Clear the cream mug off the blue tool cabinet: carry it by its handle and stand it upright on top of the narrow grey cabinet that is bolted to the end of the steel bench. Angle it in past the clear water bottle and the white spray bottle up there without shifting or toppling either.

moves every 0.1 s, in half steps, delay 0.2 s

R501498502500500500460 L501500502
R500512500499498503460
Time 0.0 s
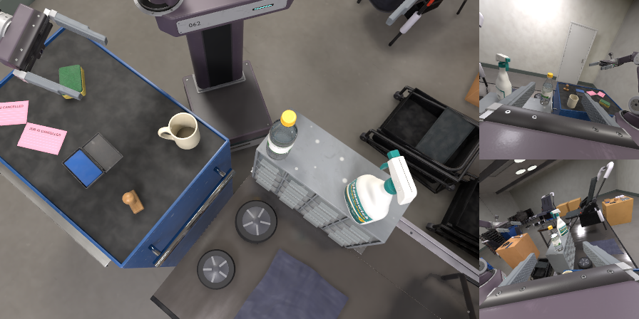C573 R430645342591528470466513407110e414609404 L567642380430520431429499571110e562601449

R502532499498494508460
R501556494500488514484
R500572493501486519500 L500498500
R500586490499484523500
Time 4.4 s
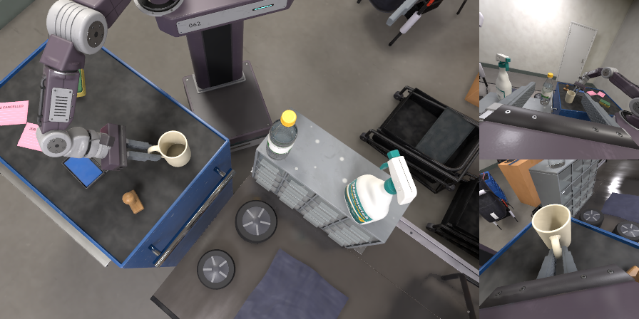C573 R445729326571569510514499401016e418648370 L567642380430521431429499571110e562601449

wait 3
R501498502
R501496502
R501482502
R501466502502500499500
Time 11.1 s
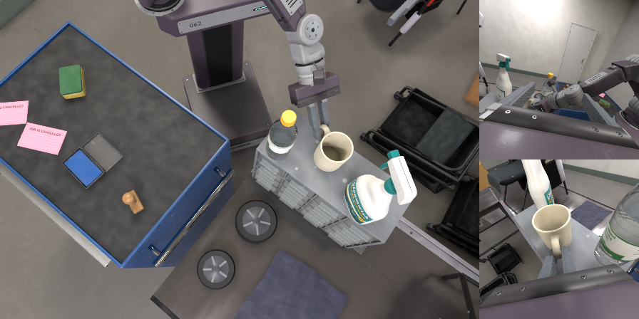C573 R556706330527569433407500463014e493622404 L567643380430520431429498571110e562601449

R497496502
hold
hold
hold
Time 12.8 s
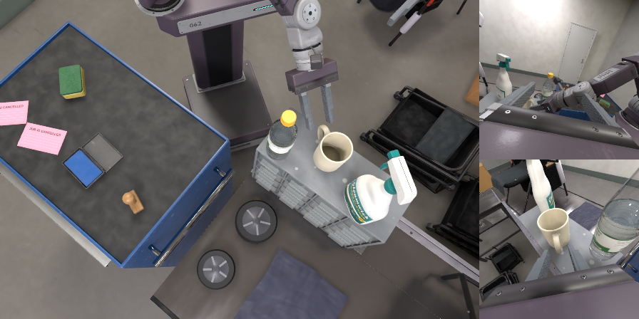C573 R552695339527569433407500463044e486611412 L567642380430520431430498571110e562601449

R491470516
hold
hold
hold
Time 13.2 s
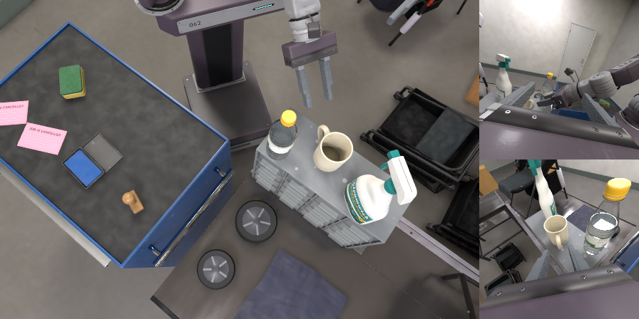C573 R550685345527569433407500463044e482607415 L567642380430520431429499571110e562601449

hold
hold
hold
hold
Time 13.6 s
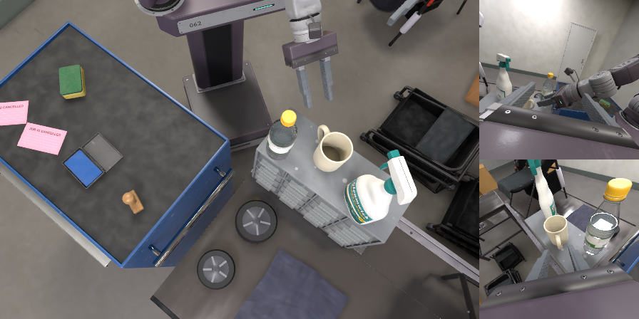C573 R550685345526569433407500463044e482607415 L567642380430520431429499571110e562601449

hold
hold
hold
hold
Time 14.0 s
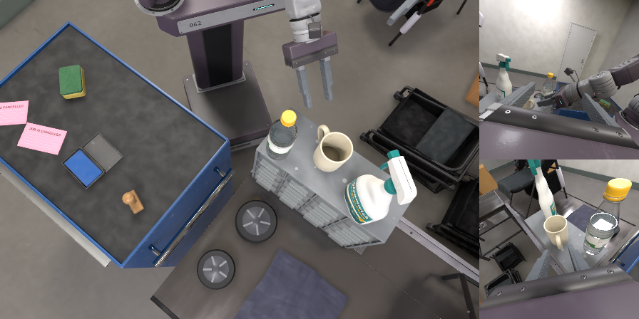C573 R550685345526569433407500463044e482607415 L567642380430520431429499571110e562601449

hold
hold
hold
hold
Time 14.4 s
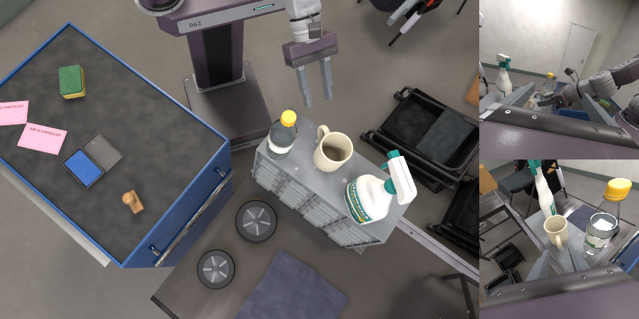C573 R550685345526569433407500463044e482607415 L567642380430520431429499571110e562601449

done
